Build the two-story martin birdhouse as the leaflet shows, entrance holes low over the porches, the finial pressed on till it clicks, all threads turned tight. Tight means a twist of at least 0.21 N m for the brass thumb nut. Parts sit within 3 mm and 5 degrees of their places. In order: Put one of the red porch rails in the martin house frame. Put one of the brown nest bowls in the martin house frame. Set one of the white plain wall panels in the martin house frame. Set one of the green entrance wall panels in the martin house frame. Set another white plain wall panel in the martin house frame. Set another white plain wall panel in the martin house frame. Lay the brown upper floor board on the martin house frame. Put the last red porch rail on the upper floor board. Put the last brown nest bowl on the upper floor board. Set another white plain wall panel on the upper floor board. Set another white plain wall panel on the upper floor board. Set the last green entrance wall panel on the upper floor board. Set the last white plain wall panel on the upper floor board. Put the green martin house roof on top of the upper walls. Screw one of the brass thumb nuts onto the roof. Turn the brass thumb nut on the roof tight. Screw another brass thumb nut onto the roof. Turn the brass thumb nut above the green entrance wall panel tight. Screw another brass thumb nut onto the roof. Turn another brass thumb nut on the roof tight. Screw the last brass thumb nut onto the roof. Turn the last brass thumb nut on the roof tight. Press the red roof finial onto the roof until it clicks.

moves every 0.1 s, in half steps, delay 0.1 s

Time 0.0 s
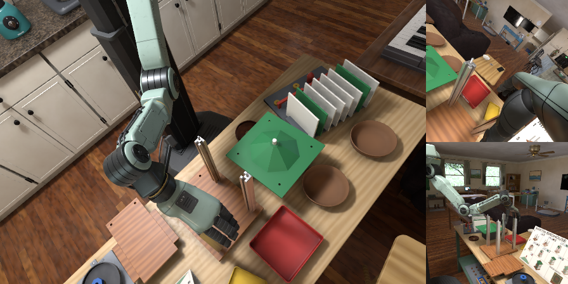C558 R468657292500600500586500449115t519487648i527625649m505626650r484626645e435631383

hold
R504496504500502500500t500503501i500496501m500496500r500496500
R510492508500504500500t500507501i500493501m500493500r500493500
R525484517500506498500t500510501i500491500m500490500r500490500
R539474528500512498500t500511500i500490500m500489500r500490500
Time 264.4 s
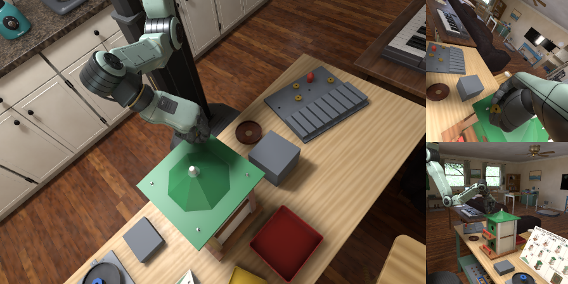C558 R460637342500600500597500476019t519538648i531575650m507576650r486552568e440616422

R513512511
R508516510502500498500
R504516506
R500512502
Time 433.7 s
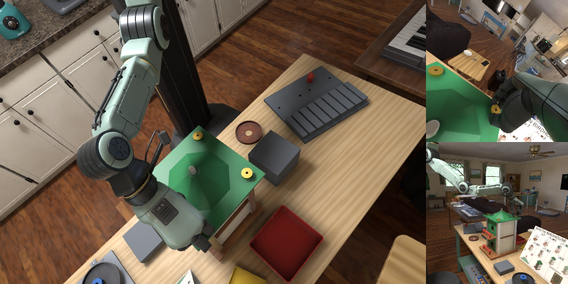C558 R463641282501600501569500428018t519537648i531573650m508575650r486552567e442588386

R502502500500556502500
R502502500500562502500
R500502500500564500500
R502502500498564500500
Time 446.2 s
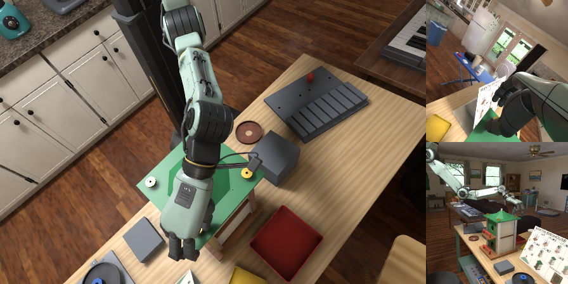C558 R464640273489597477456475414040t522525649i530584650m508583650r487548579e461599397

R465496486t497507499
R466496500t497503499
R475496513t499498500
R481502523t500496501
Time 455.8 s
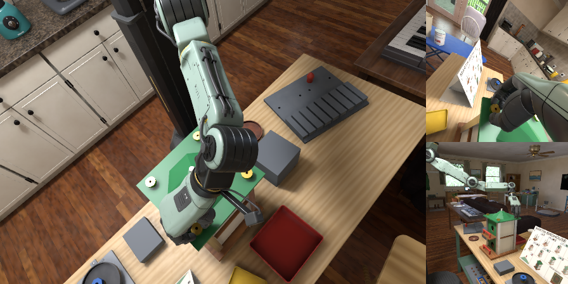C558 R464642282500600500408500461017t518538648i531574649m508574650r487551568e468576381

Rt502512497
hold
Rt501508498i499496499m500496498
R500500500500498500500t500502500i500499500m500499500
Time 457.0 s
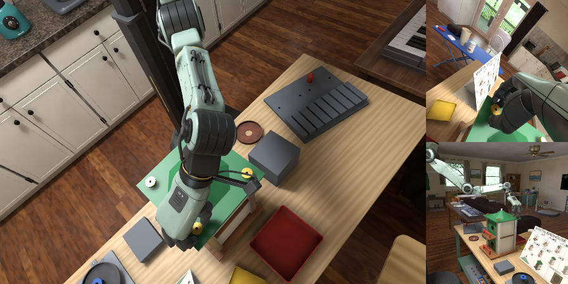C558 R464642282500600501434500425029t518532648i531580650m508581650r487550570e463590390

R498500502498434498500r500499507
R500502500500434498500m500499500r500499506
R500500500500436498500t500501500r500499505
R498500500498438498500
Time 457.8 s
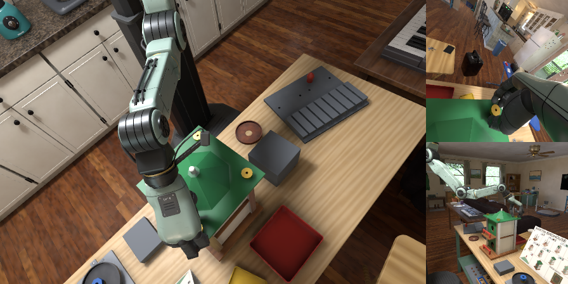C558 R464642282499600500527500404031t519531649i531580650m508581650r487549580e449598395

R498500500502436498500
R500500500502436498500
R500498500502444496500
R500498500500460496500
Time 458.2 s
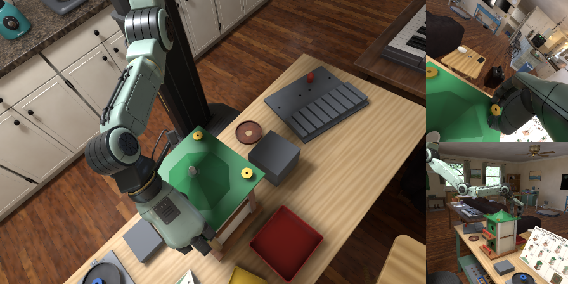C558 R464642282500600500572500431030t519531649i531580650m508581650r487549580e442587385

R500500502500478498500
R500498502502492500500
R500498502502498500500
hold
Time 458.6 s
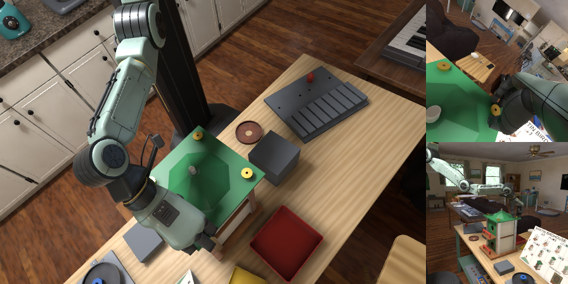C558 R463642282500600500579500438030t519531649i531580650m508581650r487549580e441583382

hold
R500500500500502500500t500503500i499497500m500497500
R500500500500506500500t500505500i499495500m500495500
R502500500500516500500
R502500500500526500500t500504500i500495500m500495500
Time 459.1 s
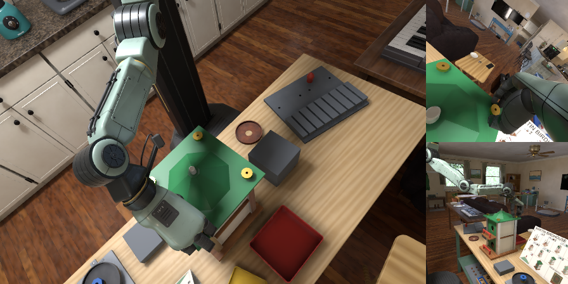C558 R463642282500600500576500435024t519534649i530577650m508578650r487549580e442585384

R502500502500540500500t500499500i500496500m500495500
R500500500500556500500t501504499i500499500m500499500
R500502500500564500500t502512497i499497499m500497498r500500497
R500502502500564502500t502518495i499495498m500494497r500500496
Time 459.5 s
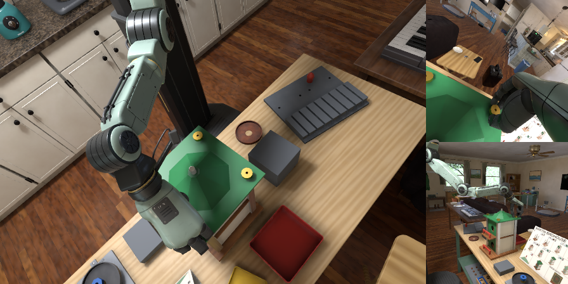C558 R463642282501600501550500413021t519535649i531574650m508575650r487549580e445595392

R500500500500562502500t502517495i499493497m500493496
R500500500500562502500t502517495i499492497m500491496r500500497
R500500500500564502500m500491497r500500497
R500500500500564502500r500500497
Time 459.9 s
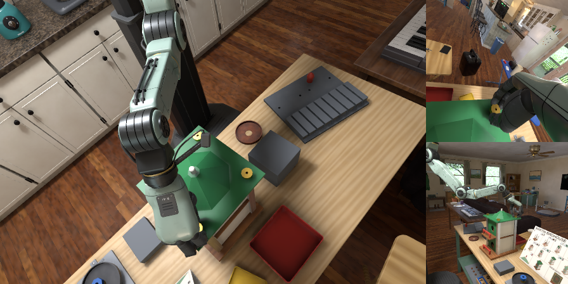C558 R463642282501600501504501400018t519538648i531574649m508575649r487549575e452599397

R500500500500564502500r500501497
R500500500500564502500r500501497
R502500500502566502500
R502500500502568502500r500501497
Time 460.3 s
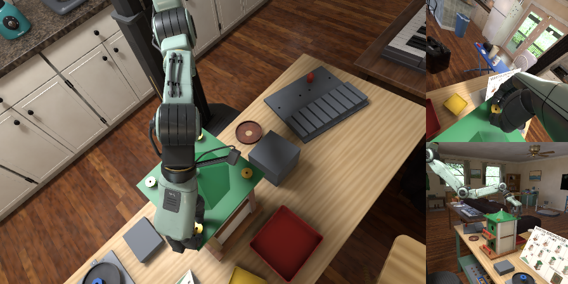C558 R463642282501600500456501410018t519538648i531574649m508575649r487550571e459596394

R500500500502566502500
R500500500500558502500
R500500500500552502500t503516496r500501498
R502500500502546502500
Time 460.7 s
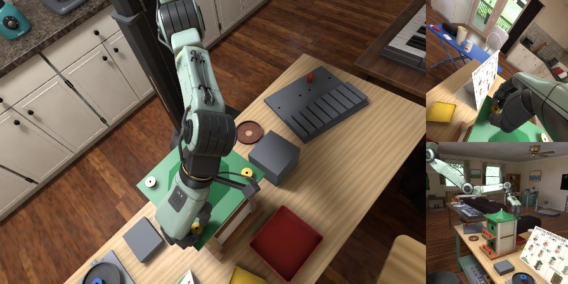C558 R463642282501600499420500440017t518538648i531573649m508575649r487551569e465585386

R500500500502536500500
R500498502502524500500
hold
hold
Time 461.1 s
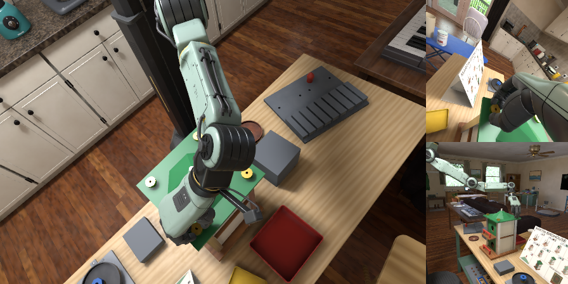C558 R463642282501600500408501460018t519538648i531573649m508575650r487552567e468576381

R500498502500500500500
hold
Rt502511497i499495499m500494498
R500500500500498500500t500502500i500499500m500499500
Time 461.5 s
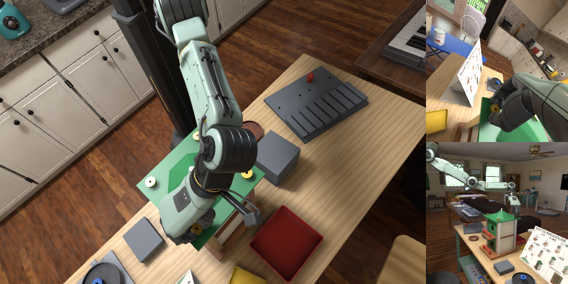C558 R463642282501600500408501461018t519538648i531574649m508575650r487552567e468575380

R500500500500494500500t500499500i500501500m500501500
R502500500500488500500
R502502500500480500500t500499500i500501500m500501500
R500500500500464500500m500501500
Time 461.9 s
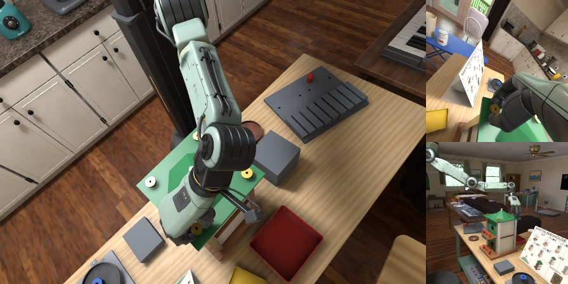C558 R464642282500600501411501455021t519536649i531576650m508577650r487552567e467580383

R500500500498452500500t500496500i500504500m500503500
R498500502498444500500t500496499m500504499
R498500502500436500500m500503499
R498500500500432500500t500499500m500501500r500498505
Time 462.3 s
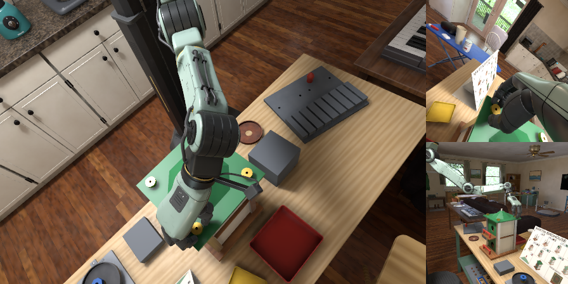C558 R464642282500600501434500425028t519532648i531579650m508580650r487552567e461593392

R498500500498434498500r500499506
R500500500498436498500i500501500r500500508
R500500500500436498500r500499507
R498500500500436498500
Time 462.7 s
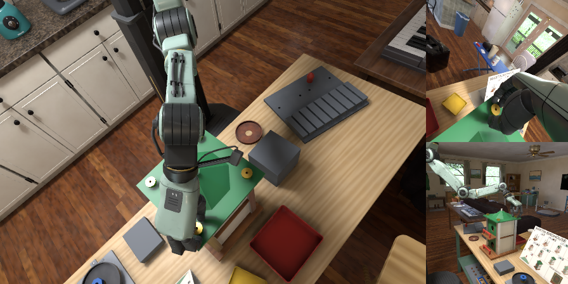C558 R464642282499600500479500402030t519532649i531580650m508581650r487550574e454599397

R498500500500438498500r500498504
R500500500500438498500
R500500500500436498500
R498500500500436498500
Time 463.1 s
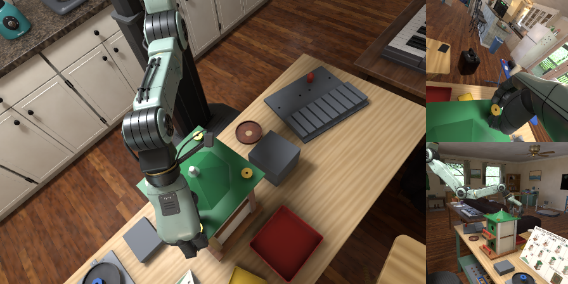C558 R464642282499600500527500404030t519532649i531580650m508581650r487548579e448597394

R498498498502436498500
R500500500502436498500
R500498500502444496500
R500498500502460496500
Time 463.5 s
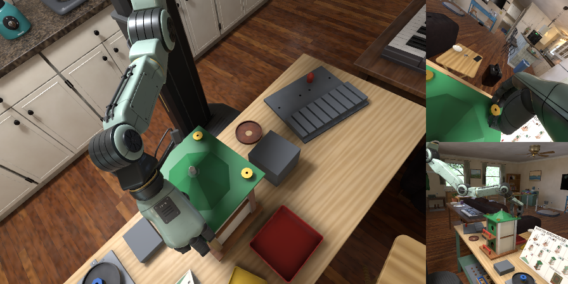C558 R464642282499600500569500427030t519532649i531580650m508580650r487548580e442587385

R498498500502478498500
R500500502500492500500
R502498502500498500500
hold
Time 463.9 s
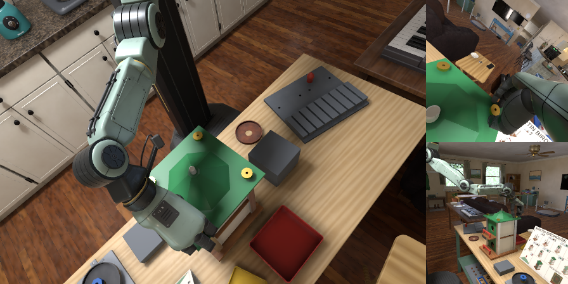C558 R463642282500600500579500438030t519532649i531580650m508580650r487548580e441583382

hold
R500502500500504500500t500503500i500497500m500497500
R500500500500508500500t500505500i500495500m500495500
R500500502500514500500m500495500
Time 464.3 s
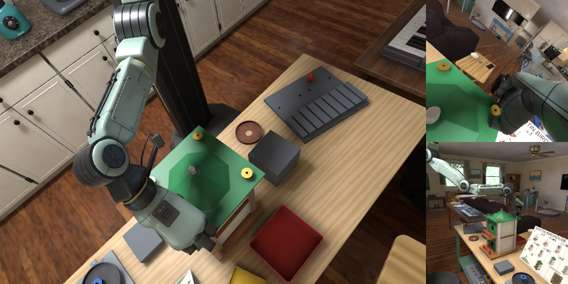C558 R463642282500600500578500437027t519533649i531579650m508579650r487548580e441584383

R500500500500524500500t500499500i500495500m500495500
R500500500500540500500t501502500i499500500m500499500
R500500500500556500500t501509498i499497499m500497498r500500498
R500502502500564500500t502517496i499495498m500495497r500500496
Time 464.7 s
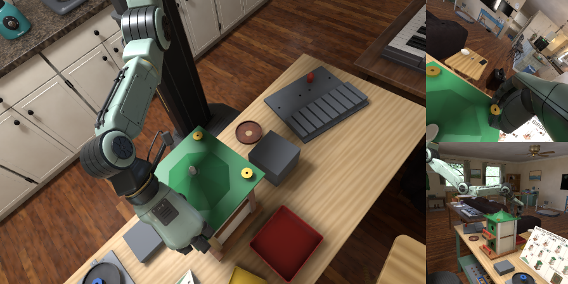C558 R463642282501600500560500420022t519534649i531575650m508575650r487548580e444592390

R502500502500564502500t502518495i499493498m499492497
R502500500500564502500m499492497r500500496
R502500500500562502500t503516495i499492498m499490497r500500497
R502500500500562502500r500500497
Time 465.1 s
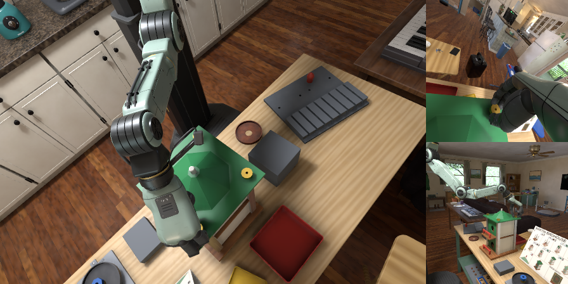C558 R463642282501600500521500402018t518537648i531574649m508575649r487548575e449598395

R502500498500564502500r500501497
R502500500500564502500
R502500500500566502500t503517495m500493497r500501497
R502500500502566502500
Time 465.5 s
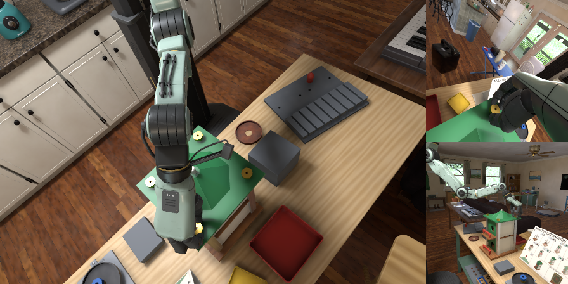C558 R463642282501600500468500405017t518537648i531573650m507574650r487549571e457598396

R502500500502568502500r500501497
R502500500502566502500
R502500500502560502500
R502500500502552502500r500502499
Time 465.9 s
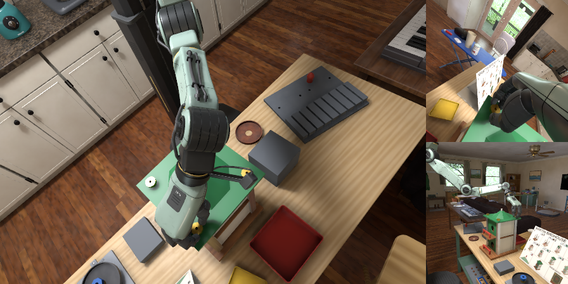C558 R463642282501600500426501433017t518538648i531573650m507574649r487550568e464588388

R502500500502546502500
R500500500502536502500
R500498500500524500500
R500498500500512500500t504513497i498494498m500494498
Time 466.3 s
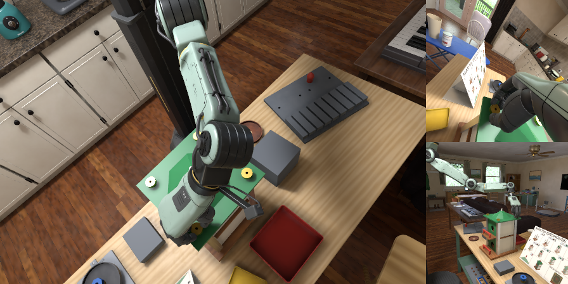C558 R463642282500600500410500457017t518538648i531573650m507574649r487552567e468578382

Rt504511497i498495498
hold
Rm501495498
Rt502509498i499496499m500496498
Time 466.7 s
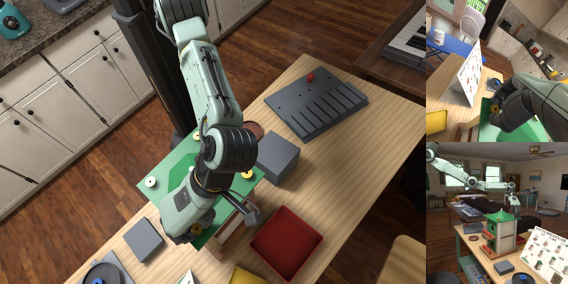C558 R463642282500600500408500462018t519537648i530574649m507574650r487552567e468575380

R502500500500498500500t501503500i500498500m500499500
R502500500500494500500t500499500i500501500m499500500
R500500500500486500500
R500500500500478500500t500499500m500501500
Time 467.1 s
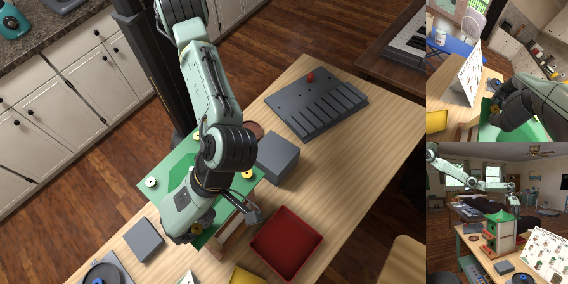C558 R463642282500600500409500458020t518536649i531575650m507575650r487552567e468578382

R502500500500464500500t500499500i500501500
R500500500500452500500t500497500i500503500m501503500
R498500502500446500500i500504500m500504499
R498500502500442498500i500502500
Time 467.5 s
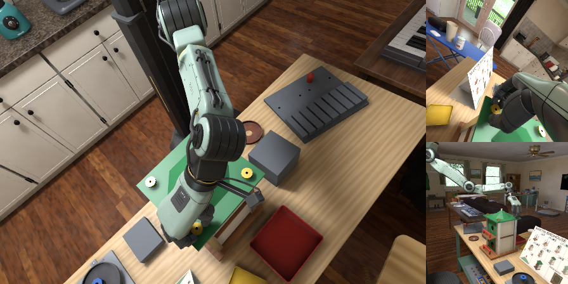C558 R464642282500600501426500433025t519533649i531577650m507577650r487552567e463590390

R500502500500436498500i500502500m500502500r500498505
R498502500498434498500r500499506
R500502500498436498500m501500500r500499506
R498500500500438498500t501499500r500499506
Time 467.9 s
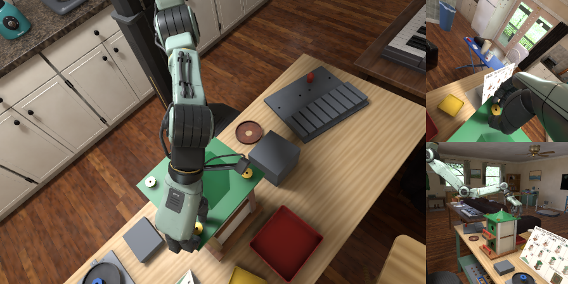C558 R464642282500600500460500408029t519532649i531580650m507580650r487551571e458597395

R498498500500444498500r500498505
R500500502500458498500r500498505
R500502500500474498500
hold
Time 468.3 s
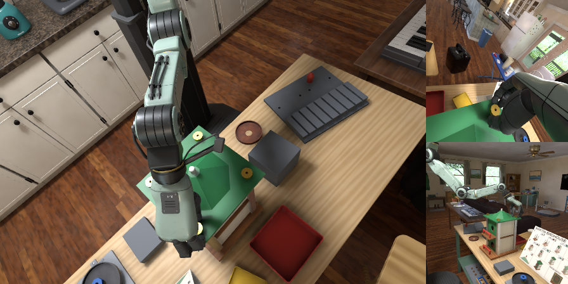C558 R464642282500600500502500400030t519531649i531580650m508580649r487548579e451599396

hold
R500500502500500500500i500501500
hold
hold
hold
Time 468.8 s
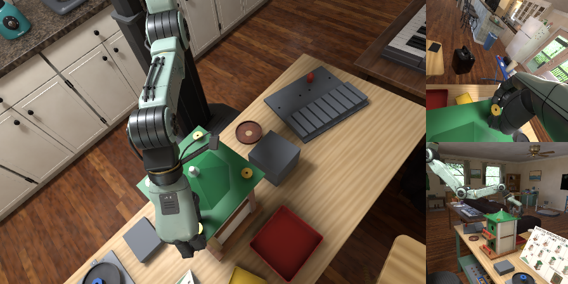C558 R463642282500600500505500400030t519531649i531581650m508580649r487548579e451599396

Rt500503500i500498500m500498500
R500498500t500507500i500494500m500494500
R498498500500502500500t500510500i500491500m500491500
R498500500500506500500t500504500i500491500m500496500
R500500500500518500500t500501499i500501500m500500499
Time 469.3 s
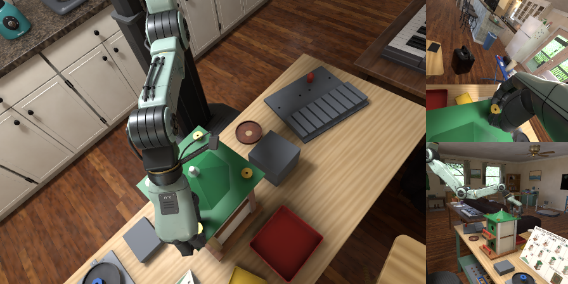C558 R463642282500600500503500400021t520535649i531575650m508575650r487548579e451599396

R500500500500528500500t501515495i499495498m500495497r500500499
R500502502500540500500t503529490i498489496m499488495r500500496
R502500500500550500500t505538485i497483494m499483493
R502498500500556502500t505536485r500500496
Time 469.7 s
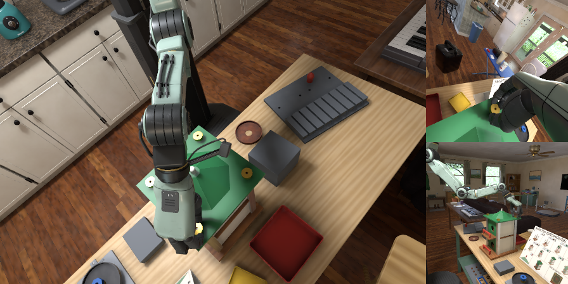C558 R463642282501600500473500404018t519538648i531575650m508574649r487548576e455599396

R500500498500560502500t505536485i497482494m499483493r500500497
R500500498500562502500i497482493r500500497
R502498500502560500500r500501497
R500500498502558500500
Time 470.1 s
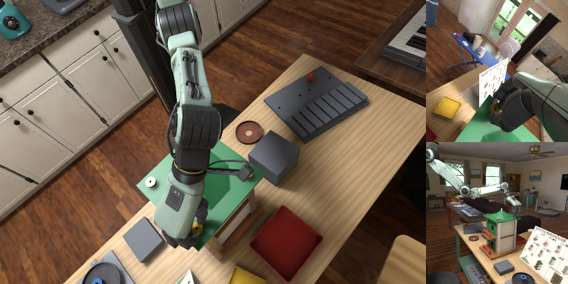C558 R463642282501600500438500422017t519538648i531575650m507573649r487548573e460595393

R500500498502558502500t506535485r500501497
R500498500500552502500
R500500500500544502500m500485493r500501497
R500498500502530500500
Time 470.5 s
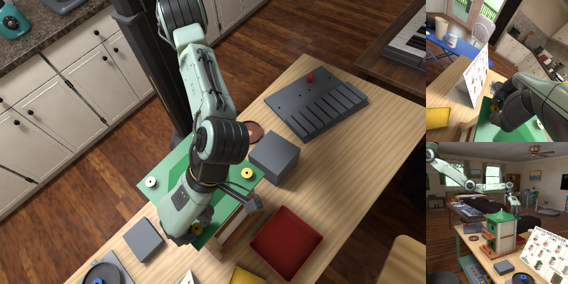C558 R463642282500600500410500456017t518538648i530574649m508573649r487550569e467580383

hold
R498498500500502500500t508536485r500502499
hold
Rt507531488i498485495m499486494r500501499
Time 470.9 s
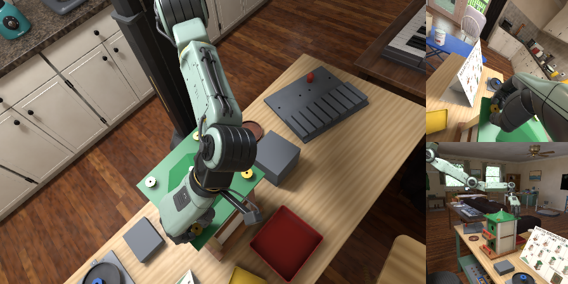C558 R463642282501600500408501461017t517538648i531574649m508573649r487551568e468576381

Rt503513496i499494498m499494497r500499500
Rt499500500i499500500m499500500
Rt500499500i499501500m500501500r500499501
Ri500501500
R500500502t500501500i500501500m501501500
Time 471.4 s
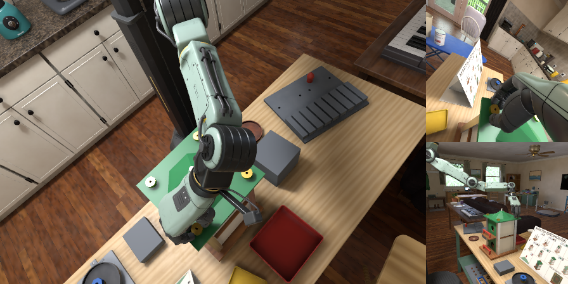C558 R463642282501600500408501461022t517535649i530576650m508575650r487551568e468576381

Rt500500499i500502500m500502500
Rt501495499i500505500m500505500r500499502
Rt502495499i500505500r500499506
Rt502496500r500499506
Rt501500500i500501500r500499507
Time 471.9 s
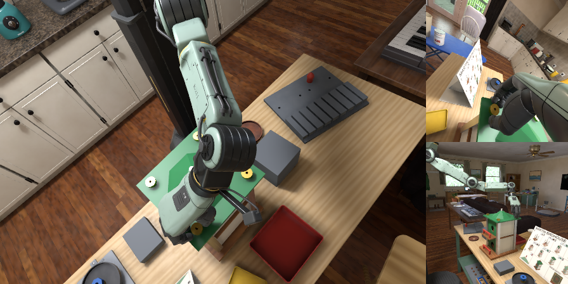C558 R463642282501600500408501461029t518531648i531580650m508579650r487550570e468577381

Rt501501501i500499500m500501500r500499506
hold
hold
Rr500500501
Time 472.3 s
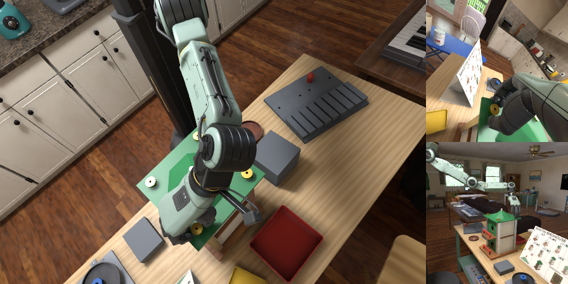C558 R463642282501600500408501461030t519531649i530580650m508581650r487549579e468577381

hold
R500500500500490500500
R500500500500478500500
R500500500500464500500
R500500500500452500500
